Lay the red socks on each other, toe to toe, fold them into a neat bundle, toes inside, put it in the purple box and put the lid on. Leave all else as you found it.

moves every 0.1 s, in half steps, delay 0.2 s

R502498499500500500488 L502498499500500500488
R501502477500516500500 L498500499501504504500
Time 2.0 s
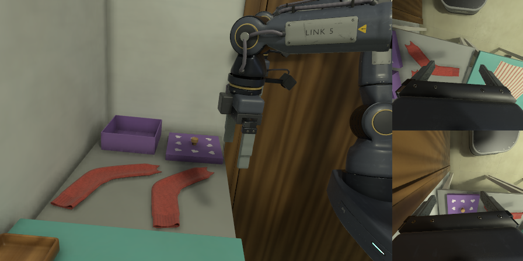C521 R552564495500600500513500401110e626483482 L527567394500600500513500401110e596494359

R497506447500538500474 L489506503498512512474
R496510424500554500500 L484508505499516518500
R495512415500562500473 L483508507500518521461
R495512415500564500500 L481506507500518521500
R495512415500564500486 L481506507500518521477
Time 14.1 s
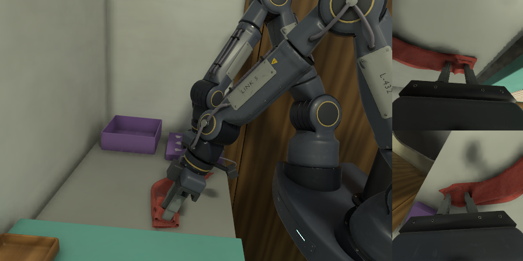C521 R513610444500600500425501434032e551490476 L494609395459591495513500401033e563493383

R504500501
L501500496
R506498502 L502500492
R507498504 L503500490
R509500505 L502498492
R507496504e503502509 L502494492
R504480501 L502474494
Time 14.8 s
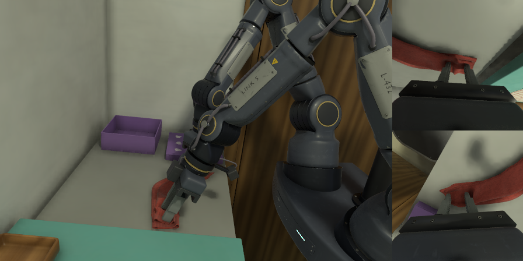C521 R514610445500600500425501434033e552490476 L494609394459591495513500401033e563492382

R502464501500500500505 L502452494500500500504
R504454499499500502500 L505444478503500490500
R509452505497500503518 L508450459506500479508
R514466508494500506500 L509464444508502473500
R517480513493500508500 L509478438509502469508
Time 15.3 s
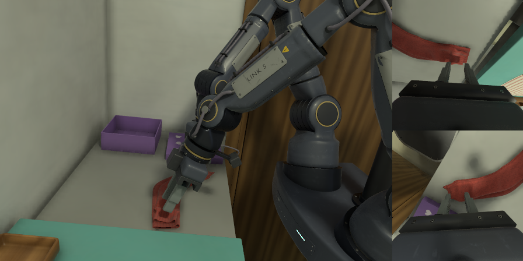C521 R515601446499600499425499434042e560487480 L495598389465594497513501401037e565487367

R512492508 L509488438509502469500
L510488440509502469503
R502500501 L509488444509500471500
L508490452508500475500
L506494473505500485500
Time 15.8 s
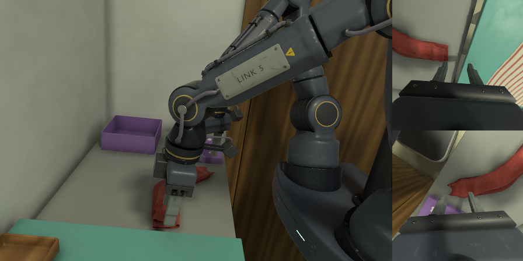C521 R517598448496600496425494434051e566485483 L496594372493600505512506401048e561490348

hold
hold
hold
hold
R504518499499498502500
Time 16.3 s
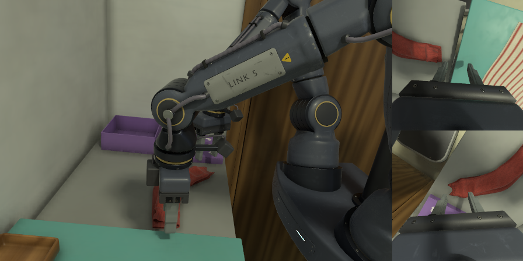C521 R517598448496600496425494434051e566485483 L497593369500600507513507401048e560491346

R506538502
R506544502500498500500
R504540501500498500491
R504534501 L502498499
R502524499500500500483
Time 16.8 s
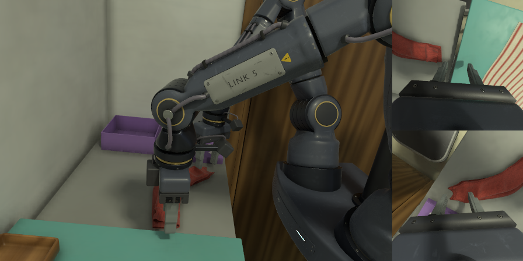C521 R518607448495600496426494433051e559487481 L497593369500600507513507401048e560491346

R499512496
R495502494499500502491
R494502494497500503500
R494502494497500503490
R494502492497500503500
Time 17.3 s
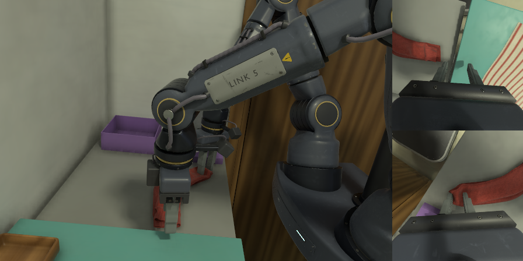C521 R517610448494600495426492433024e556488480 L497593369500600507513507401048e560491346

R496502493496500505493
R494502492494500506500
R494502494494500506495
R494502494493500508500
R494502494491500510500
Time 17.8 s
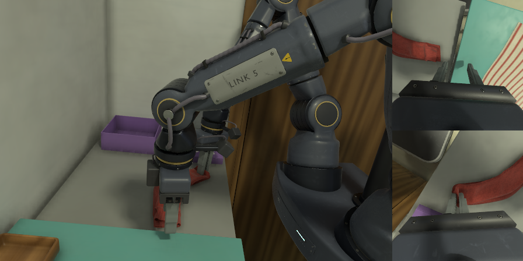C521 R515610446489599491427486433004e556488480 L497593369500600507513507401048e560491346

hold
hold
hold
R494482492506496495500
R486464485512492489500
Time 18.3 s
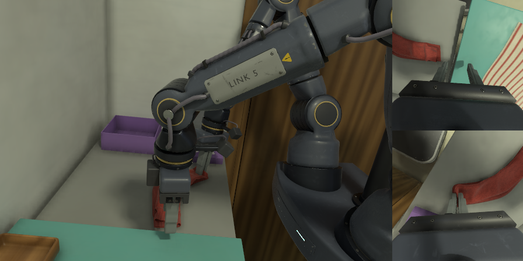C521 R514610445485598487427480434004e557488481 L497593369500600507513507401048e560491346

R477456478515488486500
R475458473518486482500
R472466468520486481500
R471478464523486480500
R470490462525484480500
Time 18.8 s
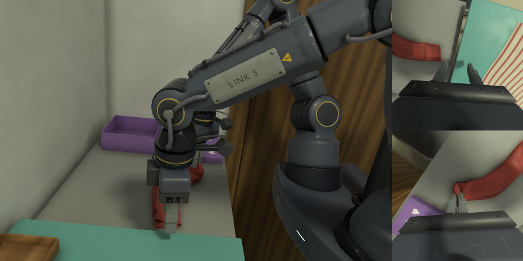C521 R508600439500600500433500425003e553489476 L497593369500600507513507401048e560491346

R468500461524484482500
R470512462524486484500e433544440
R475520465521486486500
R480524469518488489500
R486522477515492492522
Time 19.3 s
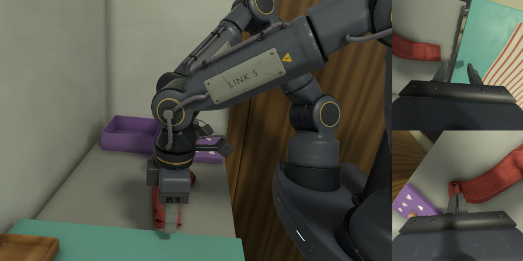C521 R500602429515596523446527420003e535499461 L497593369500600507513507401048e560491346

R495514488
R499504496500498500500
R499500498
R499500498497500503500
R499500496495500503500
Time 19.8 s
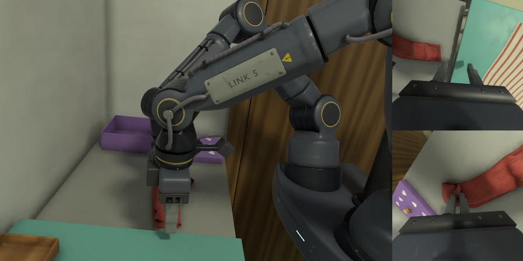C521 R497605425518594529451534420023e531504455 L497593369500600507513507401048e560491346

R499500496495500503500
R493502488488500507500
R489502480482500511500
R489502480477500514500
R491504483477500514500
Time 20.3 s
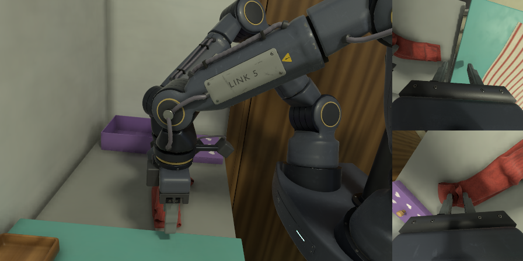C521 R495606422512597520449523417025e532503457 L497593369500600507513507401048e560491346

R492508485479500513500
R494510486482500511500
R498482493489500507500
R500448500494502505505
R495430511495510503500
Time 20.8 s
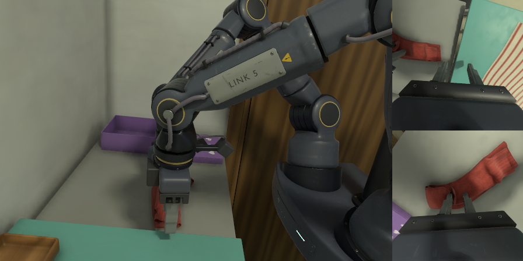C521 R493606418502600503448504415025e535500463 L497593369500600507513507401048e560491346

R489430522495520503513
R484450531498528501500
R481474536500532500516 L501500504
R478484539500536500500 L497504530
R480486540500536500507 L493506558
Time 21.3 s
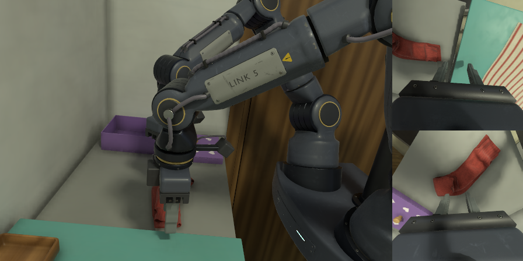C521 R489592424500600500432500427046e542494468 L497593369500600507513507401048e560491346

R479486542502536501500e500502513 L491506570
R480486538500536500508 L492506567
R480486538500536500500 L495506557
R480486538500534500507 L497504545
R480486538500534500500 L499502523
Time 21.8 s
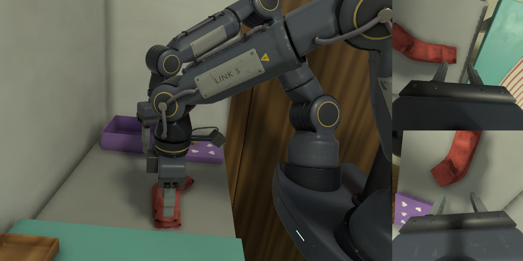C521 R483588435500600500411500454060e543494472 L495595386500600507513507401048e555493355

R481488536502532501500
R490492520502520501500
R498496506
hold
hold
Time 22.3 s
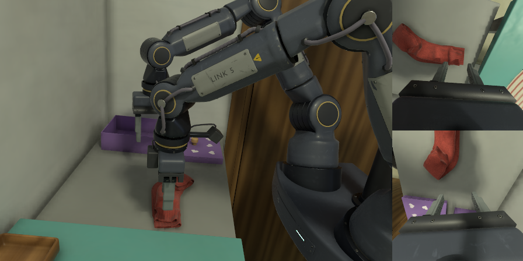C521 R479586442501600501403501475067e544494472 L494596388500600507513507401048e554494356

R493496515499514502507 L504522499499498502500
R486494531499530502514 L506546500
R484492539500536500500 L506554500500498500500
R484492537500536500521 L504552499500498500492
R484492537500536500500 L504542499
R484492537500536500508 L504530499500498500484
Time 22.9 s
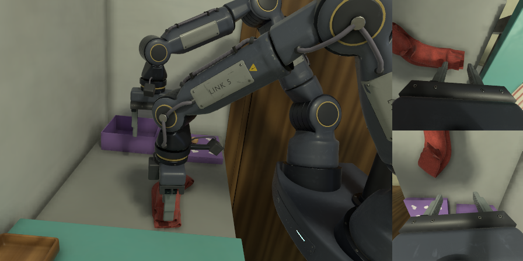C521 R476585449500600500400500496088e544494473 L495605389499600507514507401048e550497358

R483492537500534500500 L501514502
R484492537499536502507 L500504506502500501492
R485492535499536502500 L499504510504500501500
R484490537500536500506 L500504508504500501490
R483492535500532500500 L501504509504500501500
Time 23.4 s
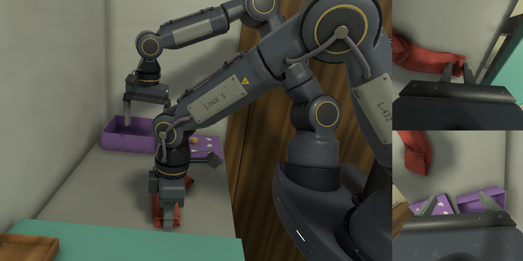C521 R472583459500600500405500530103e543495475 L495610390499600508515508401024e548499359

R484492533500530500500 L502504507504500501494
R492494520500520500500 L501504509508500502500
L502504507510500501495
L501504509512502502500
L501504509512502502500
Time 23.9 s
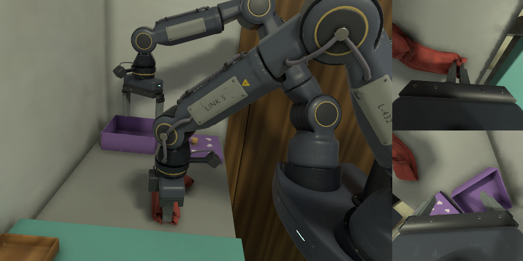C521 R468581467500600499415500553109e541496475 L495610392497599514515514402004e548499356

hold
hold
L501484511496506499500
L500462519490512499500
L498450529485518500500
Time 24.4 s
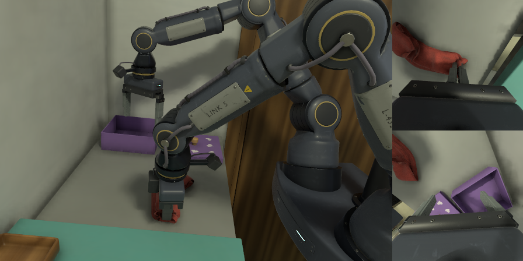C521 R468581467500600500415500553109e541496475 L495610393497598520514520403003e548499354

L499450531482522499500
L497454537480524498500
L496460541479524500500
L499472544479526502500
L501482544478526504500
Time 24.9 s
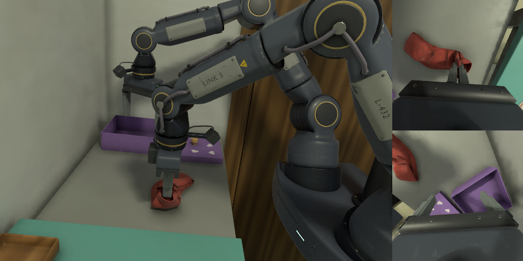C521 R468581467500600500415500553109e542496475 L493597402500600504496504400003e550498366

L506490544480524504500
L507496544480526504500
L507504544479526506500
L510512543479526506500
L513524540481524507500
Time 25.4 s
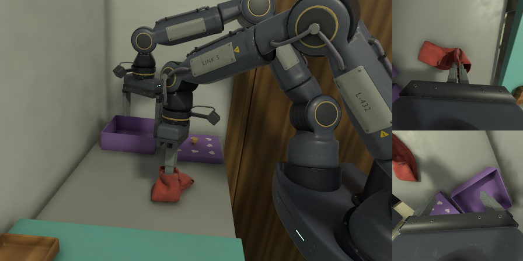C521 R468581467500600500415500553109e542496475 L494594415495599485472484405003e551501381

L515532534483524509500
L513532527485520508500
L513528519490514505523
L509516511
L505504504500502500500
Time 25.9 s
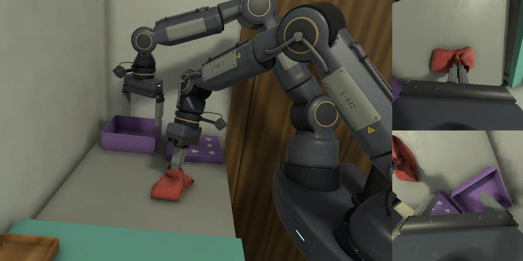C521 R468581467500600500415500553109e541496475 L497602424484594471455467417003e553505394

L504498501502502499500
L504498501504500499500
L503498503504500499500
L505498506505500497500
L510498514512500493500
